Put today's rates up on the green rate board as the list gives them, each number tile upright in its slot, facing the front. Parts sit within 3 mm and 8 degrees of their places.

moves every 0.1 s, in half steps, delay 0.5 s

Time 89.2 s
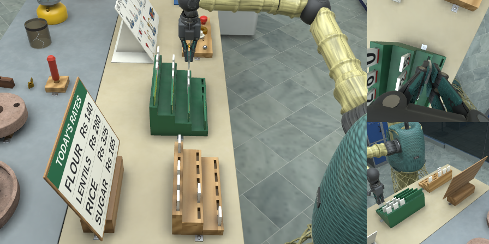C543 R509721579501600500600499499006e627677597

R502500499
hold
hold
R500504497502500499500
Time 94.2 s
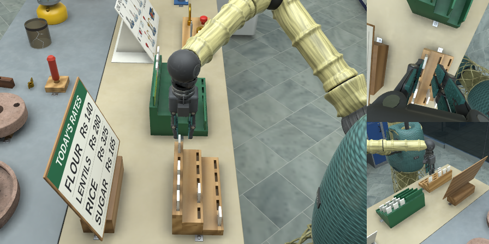C543 R502709457501600500600499499030e570640554

R495506408498500501500e459490430
R496510425e468494442
R496516442e473500455
R498520461
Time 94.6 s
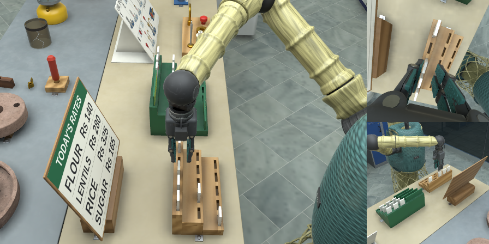C543 R501709436501600500600499499030e558635537

R498520481
R499514496
hold
hold
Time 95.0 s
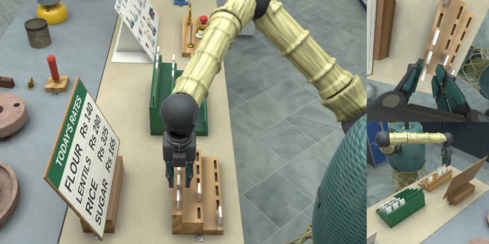C543 R500710417501600500600499499030e551634523

hold
R499522498500500500494
R499542498500500500488
R499540498e488518501
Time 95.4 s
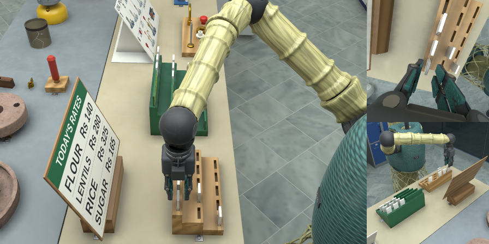C543 R500714413501600499600499499030e549635521

R500526500e491516505
R500512500
R502504499
R502500499
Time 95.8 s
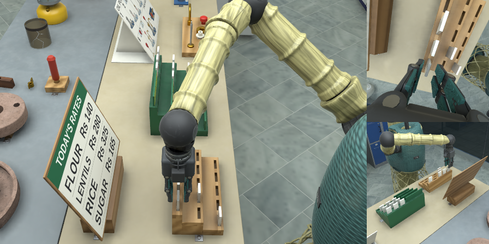C543 R499720413501600499600499499018e548636521

R500498500500500500482
hold
hold
hold
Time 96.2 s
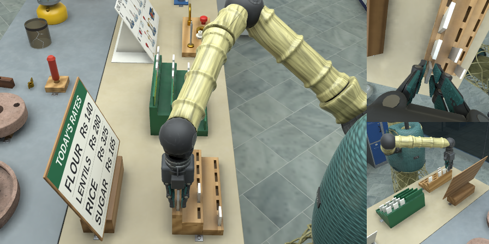C543 R499722413501600499600499499018e546638521

R502490499
R500472500
R501452502
R501432504e519478505
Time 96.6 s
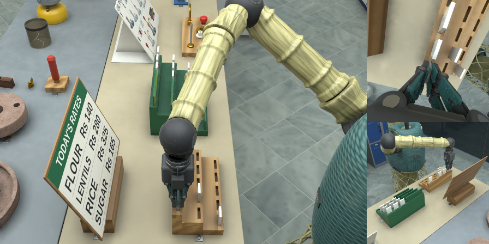C543 R499722413501600499600499499006e547638521

R504418515e527476515
R505412529e535474526
R509418551e542478541
R514438575e548488559
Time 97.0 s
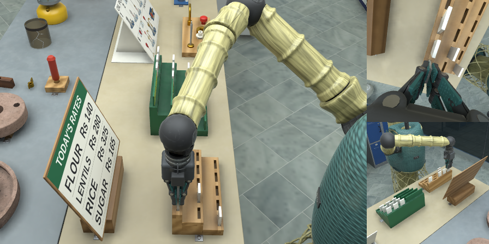C543 R499716413501600499600499499006e549635521

R517464591e550500572
R517488601e550514578
R516504603e549522581
R518510602e553524578
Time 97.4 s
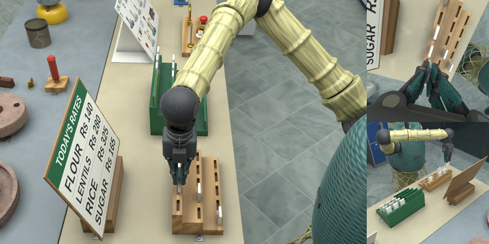C543 R501698420500600499600500499006e556630527

R518512602e553526575
R518512602e556530573
R516512603e559532571
R519512604e560534568
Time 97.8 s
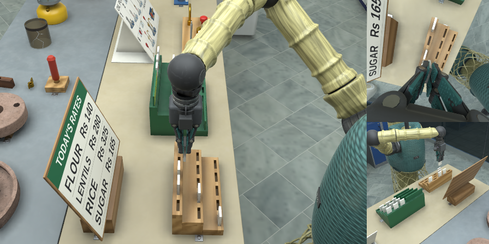C543 R504694442500600498600500499006e568632545

R519510604e560536565
R518510602503500500500e561538559
R518510602e563538555
R518512602e563540552
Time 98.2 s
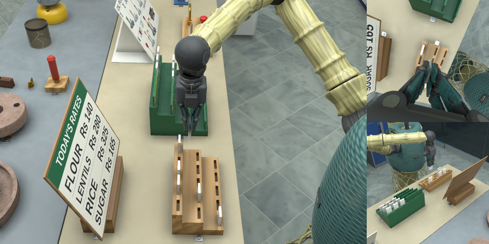C543 R508696465501600498600499499006e581639561

R518512602e562542548
R516512603e561544544
R516510603e562542541
R518510602e561542537
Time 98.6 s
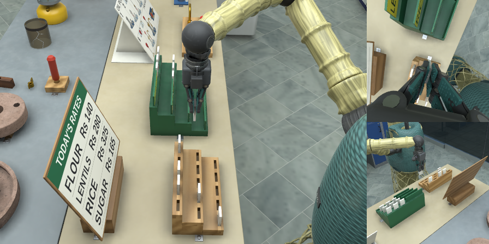C543 R513698488500600499600500499006e595648576

R517512601e558544533
R517512601e555544529
R517518601e552544525
R517530598e551548524
